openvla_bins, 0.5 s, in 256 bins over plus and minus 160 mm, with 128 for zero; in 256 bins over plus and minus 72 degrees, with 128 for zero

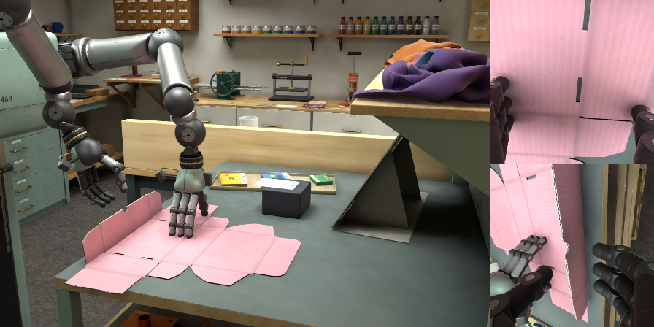R -327 72 1245, 55 83 10, -78 46 42, 44, tips 0 -31 145, 23 31 147, 0 30 147, -23 31 147. L -135 149 1301, 0 97 26, 32 -24 92, 126, tips 0 76 145, 23 -74 147, 0 -74 146, -23 -74 147. Base. Camera 1352, 0 -96 -26

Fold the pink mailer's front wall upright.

92 145 88 162 115 151 96 128 128 128 128 128 128 128 128 128 128 128 128 128 128 127 128 128 128 237 128 128 128 128 128 128 128 128 128 128 128 128 128 128 128
